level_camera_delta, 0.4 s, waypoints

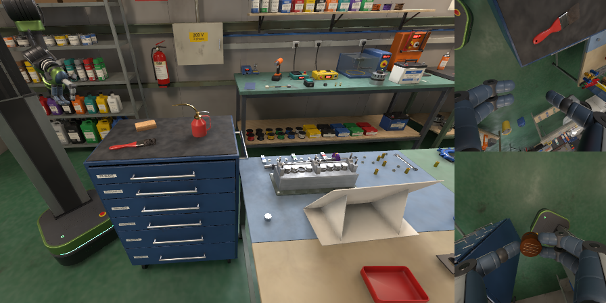R -1036 433 702, 0 100 0, -97 0 24, 23, tips 0 -21 130, 12 19 130, -12 19 130. L -694 337 905, 28 90 -34, 88 -38 -29, 44, tips 0 31 129, 12 -30 131, -12 -30 131. Base. Camera 802, -1 56 83, 100 2 0

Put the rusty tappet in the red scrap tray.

R501501498500500500485t500505498i500496498m500495498 L501501498500500500501t500500500i500500500m500500500 B589413580
